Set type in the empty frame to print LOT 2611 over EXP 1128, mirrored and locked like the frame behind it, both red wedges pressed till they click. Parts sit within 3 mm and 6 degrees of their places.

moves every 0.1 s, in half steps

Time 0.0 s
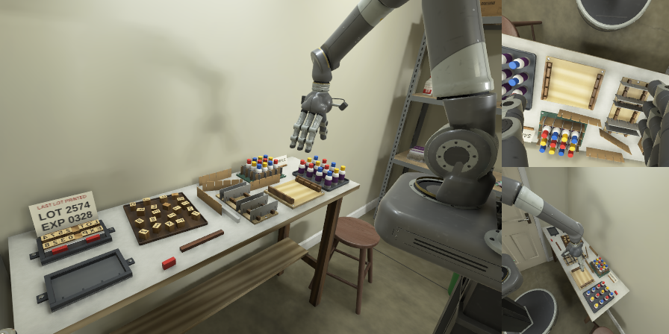C523 R557573498500600500437500422152t500408676i530590678m500590678r470590678e588452420

hold
B503500504
B512500515
B524501530
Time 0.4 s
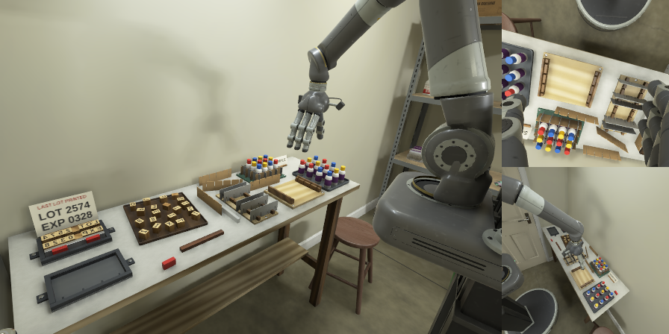C523 R552573498500600500439500420152t500408676i530590678m500590678r470590678e586452420

R493502502 B536501545
R493502499 B545502555
B552503564
B556504569
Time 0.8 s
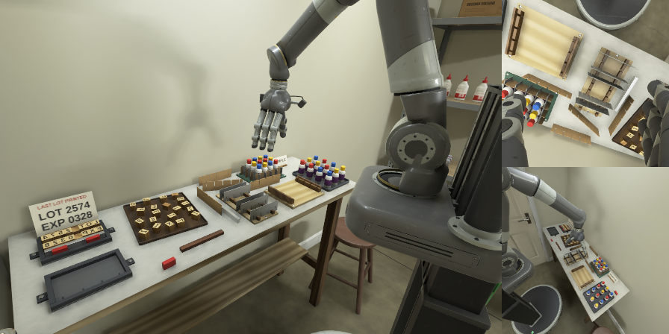C523 R515573494500600500455500411152t500408676i530590678m500590678r470590678e565452424

B557504570
R497500500 B556504568
B552503563
B546503556
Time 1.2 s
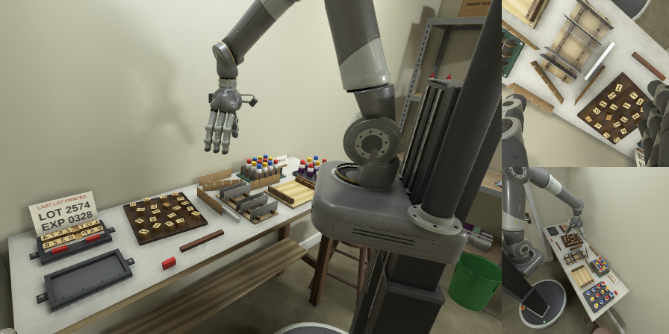C523 R474573483500600500474500404152t500408676i530590678m500590678r470590678e537452425

B537502546
B527501532
R505498502 B515501517
hold
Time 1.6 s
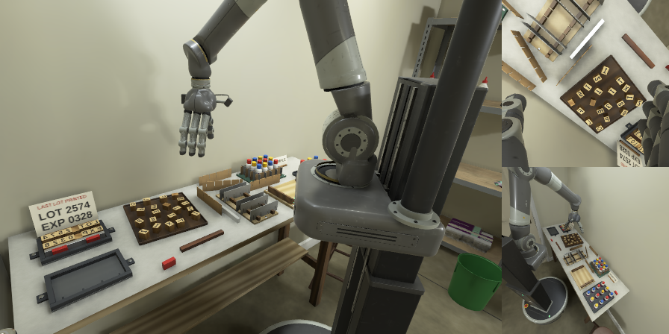C523 R458573476501600500482500402152t500408676i530590678m500590678r470590678e523452423

R505498502
hold
hold
hold
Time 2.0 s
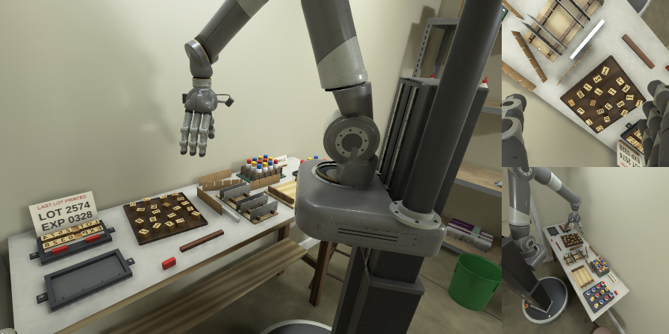C523 R458573476500600500482500402152t500408676i530590678m500590678r470590678e524452423

hold
hold
Ri500502499r500502499
Ri500510495r500510495
Ri500520490r500520490
